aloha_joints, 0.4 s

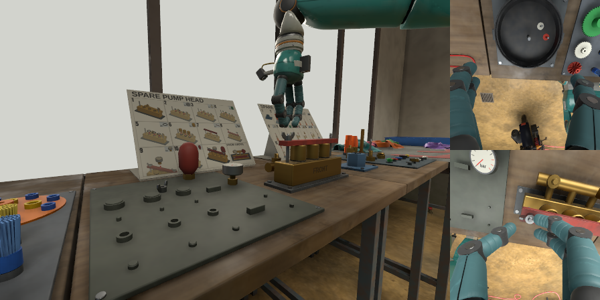R joints 96 106 -47 104 107 -101 103, 454 -425 153, 0 0 -100, 26 -97 0, 24, tips 0 -21 145, 12 20 146, -12 20 146. L joints 64 129 -29 101 -56 90 -80, 400 484 192, 0 0 -100, 0 -100 0, 126, tips 0 75 145, 12 -74 147, -12 -74 147. Torso joints 311. Base. Head -34 6. Camera 162 -52 130, 82 -56 -10, -57 -82 0
[1.117, 2.260, -0.500, 1.767, -0.980, 1.572, -1.404, 1.00, 0.000, 0.075, 0.145, 0.012, -0.074, 0.147, -0.012, -0.074, 0.147, 1.677, 1.851, -0.828, 1.816, 1.876, -1.756, 1.799, 0.19, 0.000, -0.021, 0.145, 0.012, 0.020, 0.146, -0.012, 0.020, 0.146, 0.311, 0.000, 0.000, 0.000, -0.601, 0.101]

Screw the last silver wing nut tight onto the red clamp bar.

[1.118, 2.261, -0.498, 1.766, -0.979, 1.575, -1.405, 1.00, 0.000, 0.075, 0.145, 0.012, -0.074, 0.147, -0.012, -0.074, 0.147, 1.869, 1.630, -0.918, 1.818, 1.822, -1.825, 1.483, 0.21, 0.000, -0.022, 0.145, 0.012, 0.022, 0.146, -0.012, 0.021, 0.146, 0.310, 0.000, 0.000, 0.000, -0.601, 0.101]
